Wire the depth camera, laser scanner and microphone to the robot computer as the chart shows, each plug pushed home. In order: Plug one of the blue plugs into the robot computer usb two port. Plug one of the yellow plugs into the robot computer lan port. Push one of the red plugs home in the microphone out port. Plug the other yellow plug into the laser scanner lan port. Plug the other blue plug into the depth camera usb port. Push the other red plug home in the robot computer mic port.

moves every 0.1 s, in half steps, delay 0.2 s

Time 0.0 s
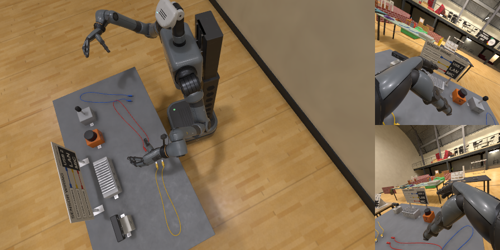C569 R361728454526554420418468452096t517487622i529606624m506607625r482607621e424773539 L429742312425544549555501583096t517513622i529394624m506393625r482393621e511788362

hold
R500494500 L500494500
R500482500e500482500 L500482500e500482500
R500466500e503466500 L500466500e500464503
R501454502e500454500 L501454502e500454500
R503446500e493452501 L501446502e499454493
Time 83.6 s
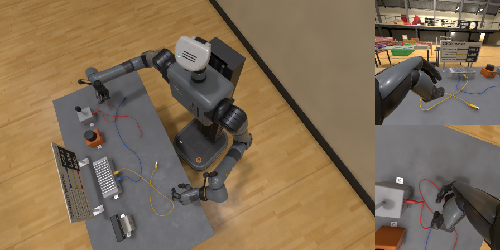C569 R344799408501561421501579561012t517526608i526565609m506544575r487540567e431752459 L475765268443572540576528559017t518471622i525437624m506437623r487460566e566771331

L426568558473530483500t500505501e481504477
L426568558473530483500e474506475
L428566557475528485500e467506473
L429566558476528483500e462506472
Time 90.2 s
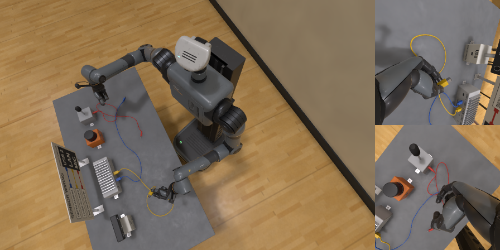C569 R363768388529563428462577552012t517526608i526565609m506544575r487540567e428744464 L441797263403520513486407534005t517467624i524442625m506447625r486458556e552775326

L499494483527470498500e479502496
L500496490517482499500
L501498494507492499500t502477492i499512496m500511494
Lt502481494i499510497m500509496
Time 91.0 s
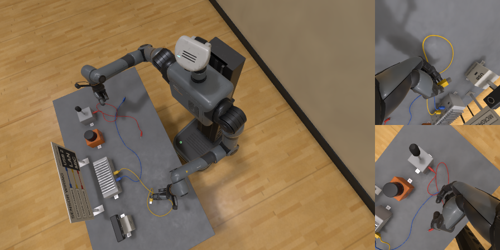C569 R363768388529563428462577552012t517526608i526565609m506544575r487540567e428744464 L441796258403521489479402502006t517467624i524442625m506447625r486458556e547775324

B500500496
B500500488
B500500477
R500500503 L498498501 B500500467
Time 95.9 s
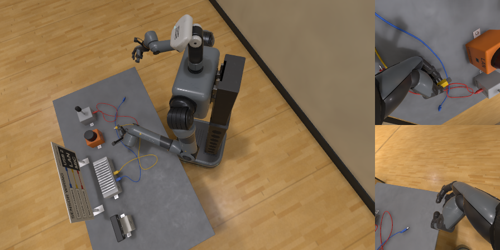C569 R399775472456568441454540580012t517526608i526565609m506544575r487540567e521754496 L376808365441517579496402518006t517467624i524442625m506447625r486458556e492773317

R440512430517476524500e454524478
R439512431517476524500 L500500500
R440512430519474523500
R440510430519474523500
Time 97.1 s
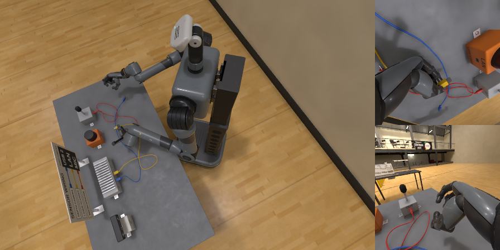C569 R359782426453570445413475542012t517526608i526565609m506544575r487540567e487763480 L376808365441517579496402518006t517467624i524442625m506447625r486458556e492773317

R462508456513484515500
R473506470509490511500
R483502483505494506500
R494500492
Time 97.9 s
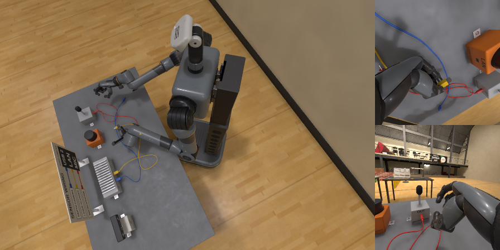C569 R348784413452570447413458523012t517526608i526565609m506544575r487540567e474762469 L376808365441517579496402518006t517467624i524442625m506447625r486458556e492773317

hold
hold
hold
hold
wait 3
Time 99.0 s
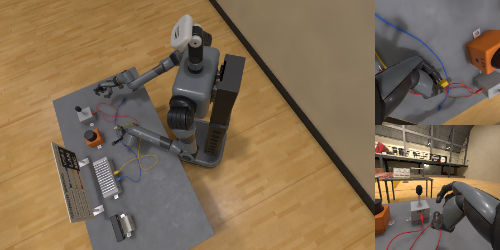C569 R348784414452570447413458524012t517526608i526565609m506544575r487540567e474762469 L375808365441516579496402518006t517467624i524442625m506447625r486458556e491773317

L438510471499498498500e440496487
L439508473499498498500t502479493i499511496m500511495
L453506477t502476492i499512496m500512494
L469504484500498500500t502478492i499511496m500511494
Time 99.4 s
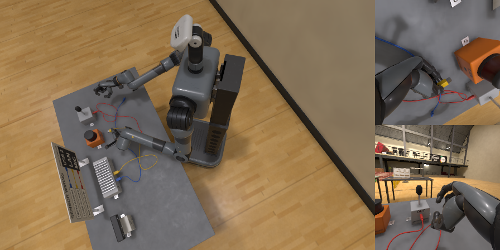C569 R348784414452570447413458524012t517526608i526565609m506544575r487540567e474762469 L363810360440517578496402518006t517467624i524442625m506447625r486458556e481773315

L485502491t502480494i499510497m500510495
Lt502480493
L500500500
hold
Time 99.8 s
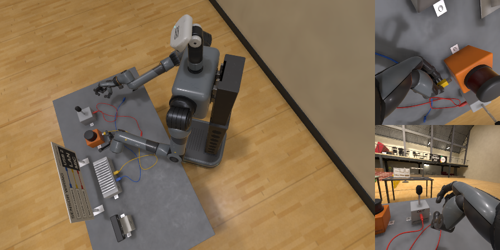C569 R348784414452570447413458524012t517526608i526565609m506544575r487540567e474762469 L356811357440517578495402518006t517467624i524442625m506447625r486458556e474772315

hold
hold
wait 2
L496500498501500504500
L492500496502498509500
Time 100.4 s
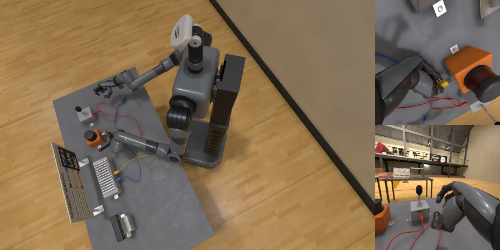C569 R348784414452570447413458524012t517526608i526565609m506544575r487540567e474762469 L356811357439517578495402518006t517467624i524442625m506447626r486458556e474772315

L488500495
L488498495
L488498495
L491498495
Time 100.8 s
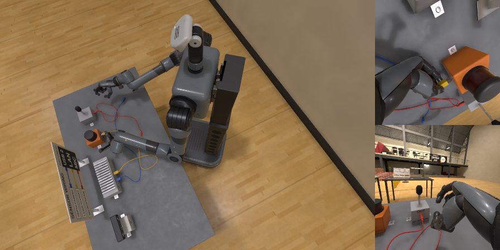C569 R348784414452570447413458524012t517526608i526565609m506544575r487540567e474762469 L354811356438514577499401517006t517467624i524442625m506447626r486458556e474772315

Lt502477492i499512495m500512494
L495498497t503475491i499513495m500513493
Lt503473490i499514495m500514493
hold
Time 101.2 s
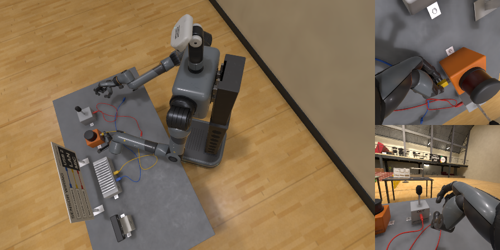C569 R348784414452569447413458524012t517526608i526565609m506544575r487540567e474762469 L353811356438514578499401517006t517467624i524442625m506447626r486458556e472772315

L495498497t504469487i499516493m500516491
L491496495t506461481i498521491m500520488
L486496493t506460479i498521490
L485496494t506459479m500520487
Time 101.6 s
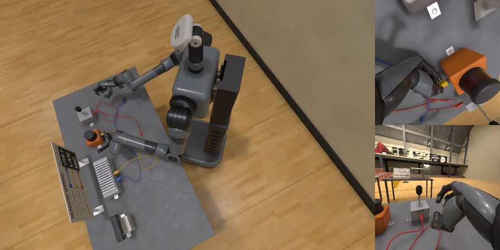C569 R348784414452570447413458524012t517526608i526565609m506544575r487540567e474762469 L353811356438514578499401517005t516467624i524443625m506447626r486458556e472772315

L482494491
L480494491i498522490m500521487
L477494491
hold
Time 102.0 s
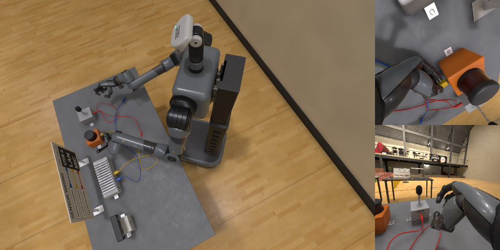C569 R349784414452569447413458524012t517526608i526565609m506544575r487540567e474762469 L351811355439514578498401517005t516466624i524443625m506447626r486458556e470772315

hold
hold
L489494496
L496496498
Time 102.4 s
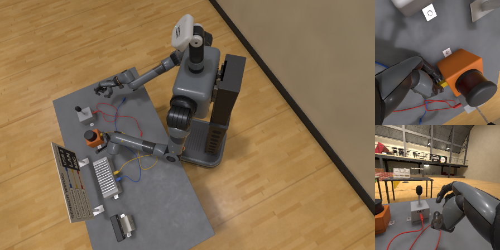C569 R349784414452569447413457524012t517526608i526565609m506544575r487540567e474762469 L350811355439514578498401517005t516466624i524443625m506447626r486458556e469771315

L501498502
L505500503
L505500503
hold
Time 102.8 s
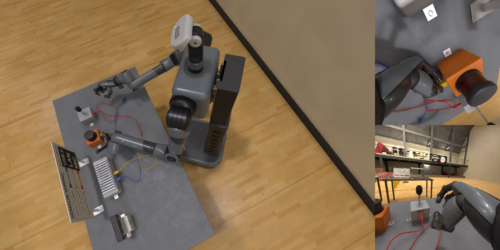C569 R348784414452570447413458524012t517526608i526565609m506544575r487540567e474762469 L351811355438514577499401517005t516466624i524443625m506447626r486458556e470772315

hold
L504498502t505463483i498519492m500518489r500500501
R501498502 L501498502t503480492i499508496m500505495r500501504
Lt501500499i501495499m500490500r500500507
Lt500508500i501491499m500486500r500502508
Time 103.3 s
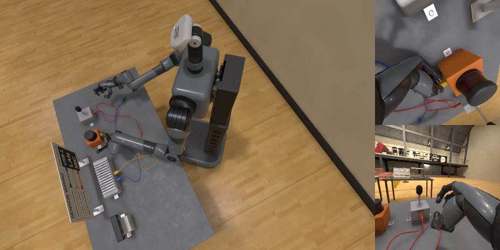C569 R348784413452570447412458524012t517526608i526565609m506544575r487540567e474762469 L351811355438514577499401517005t517466624i524442625m506447626r486458557e471772315

L505500496t500509500i501492499m500487499r500501506
L507502489t500508500i501493500m500488499
L515504480t500503500i500498500m500490499
R500502497 L522502477m500490501
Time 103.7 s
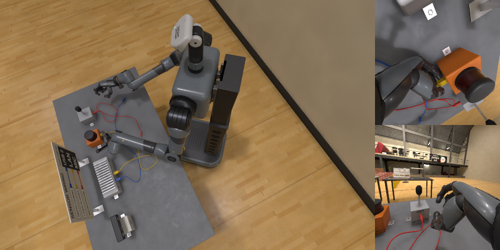C569 R348784414452569447413458524012t517526608i526565609m506544575r487540567e474762469 L351809355438513577500401517021t517473624i525433624m506438624r487459566e471772315

L534494485t500499500i500502500m500490501
R499500498 L543484499m500491502
L550472514m500495501
L552464522m500503501
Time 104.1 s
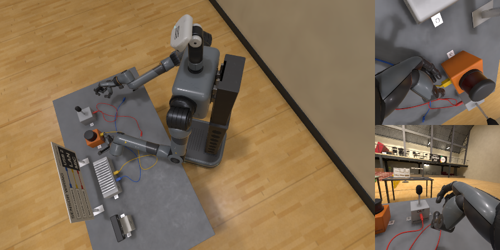C569 R348784414452570447413458524012t517526608i526565609m506544575r487540567e475762469 L356808352438514577499402517027t517474623i525433624m506429624r487459566e475772313

L539472520m500506500e536498494
L524482514m500506500e521498494
L511492507
hold
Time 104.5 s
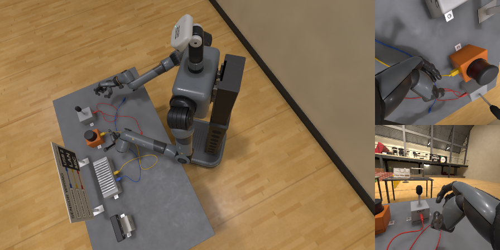C569 R348784414452569446413458524012t517526608i526565609m506544575r487540567e474762469 L366801355438514577499402517025t517473623i525433624m506430625r487459566e485772313

hold
hold
L500490500t500499500i500501500m500502500
L500482500t500496499i500502500m500503499
L500476500t500499500i500501500m500501500
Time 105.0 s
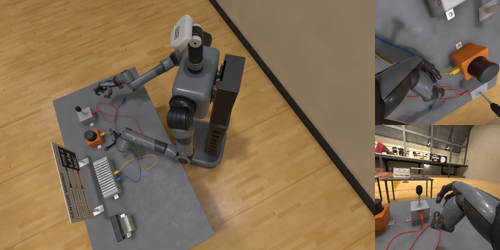C569 R348784414452570447413458524012t517526608i526565609m506544575r487540567e474762469 L366801356438514577499401517024t517473623i525433624m506433625r487459566e486772313

L500474500t500495499i500502499m500503499
L500474500t501489497i500505498m500505498r500500497
L500478500t500499500i500500501m500501500r500501500
L500488500t499505501i500498501m500497501
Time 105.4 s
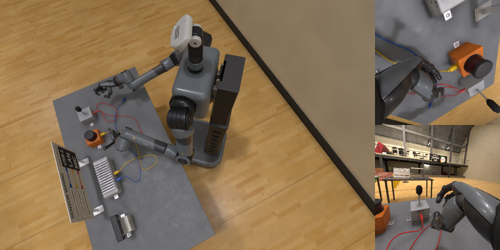C569 R348784414452570447413458524012t517526608i526565609m506544575r487540567e474762469 L366796356438514577499401517019t517471623i525435624m506435624r487459566e485772312

Lt499507502r500500502
hold
hold
B500500498
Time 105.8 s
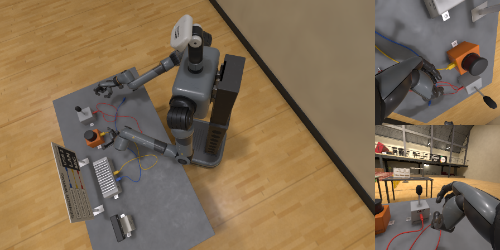C569 R348784414452570447413458524012t517526608i526565609m506544575r487540567e474762469 L366793356438514577499401517019t517471623i525435624m506435624r487460566e485772312

B500500491
B500500480
R500500503 B500500469
R501500504 L501498504 B500500459
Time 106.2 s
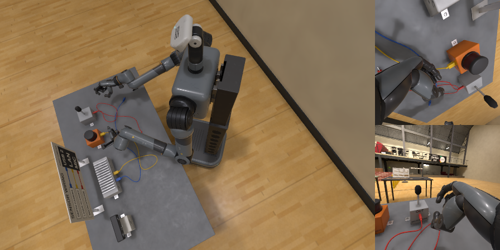C569 R349784416451570447413458525012t517526608i526565609m506544575r487540567e475762469 L366793358439514578499401517021t517472623i525435624m506434624r487460567e484772312

L501498504500502500500 B500500451
R501500502 L500500503 B500500443
R501500502 B500500437
B500500431
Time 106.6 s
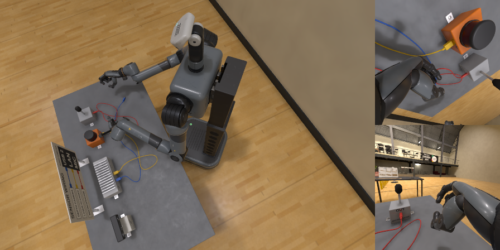C569 R354784437445570454417458536012t517526608i526565609m506544575r487540567e485762473 L364793378451514586502401517021t517472623i525435624m506434624r487460567e476772316

R501500502 B500500426
L501498502 B500500422
B500500419
L501500502 B500500418
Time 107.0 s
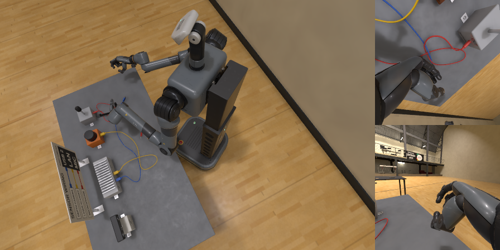C569 R368784470436570467426458552012t517526608i526565609m506544575r487540567e503762477 L365793409470514594505401516021t517472623i525435624m506434624r487460567e462772325

B500500419
B500500421
B500500424
B500500429
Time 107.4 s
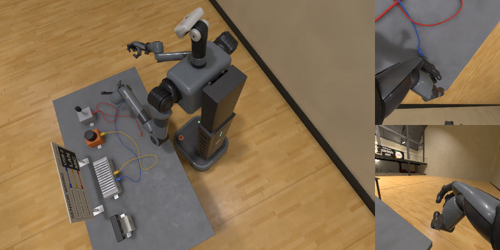C569 R393784503430570483441458569012t517526608i526565609m506544575r487540567e525762477 L375793445493514599509401514021t517472623i525435624m506434624r487460567e449772339

B500500433
B500500440
B500500448
L499500498 B500500457
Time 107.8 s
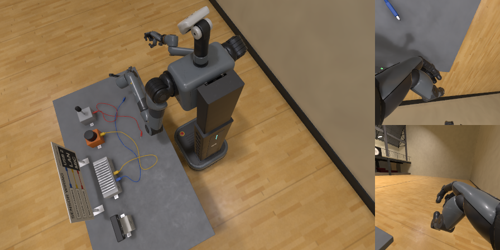C569 R420784525428570498457458580012t517526608i526565609m506544575r487540567e545762472 L390793473514514598512401512021t517472623i525435624m506434624r487460567e440772354

R499498498 L497500497 B500500466
B500500476
R496500498 B500500486
R496500498 L497500497 B499500495
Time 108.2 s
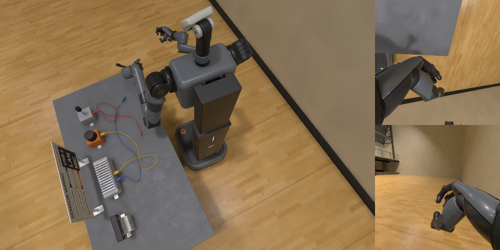C569 R437784536428569507467458584012t517526608i526565609m506544575r487540567e556762467 L402793487526514596513401511021t517472623i525435624m506434624r487460567e437772364

B492500501
B480500504
B466500506
B455500508
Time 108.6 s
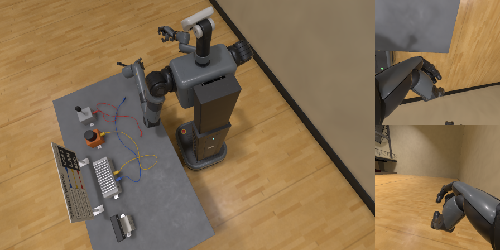C569 R440785535429570507468458585012t517526608i526565609m506544575r487540567e558762465 L403794487528514595513401511021t517472623i525435624m506434624r487460567e436771365

B447499510
B441499511
L500500500 B437499510
B436499508
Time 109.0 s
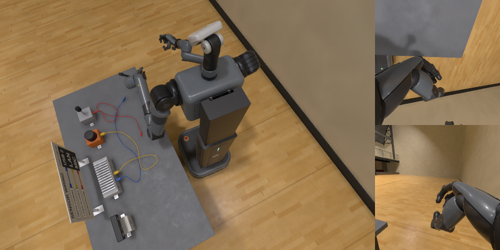C569 R443784513428570506466458584012t517526608i526565609m506544575r487540567e563762449 L408793464525514596513401511021t517472623i525435624m506434624r487460567e443771346

B438499509
B443500508
L500500500500498500500 B450500507
L498502504 B460500507
